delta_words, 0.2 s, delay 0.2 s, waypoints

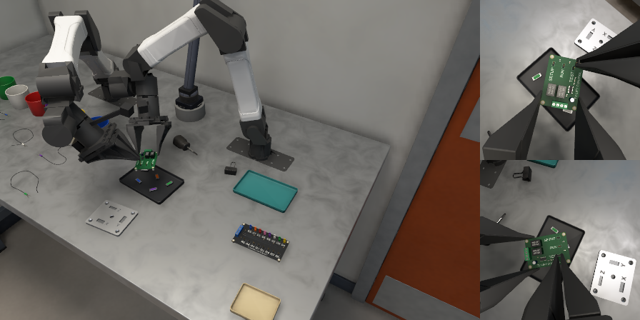R -254 584 679, 54 84 -1, 3 -4 -100, 4. L -236 611 728, 5 83 -55, -100 4 -3, 49. Camera 1549, 0 66 75, 100 -1 0

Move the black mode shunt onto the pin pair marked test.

R down 6 tipaway 0 close 4 L up 1 near 1 tipaway 0 close 10
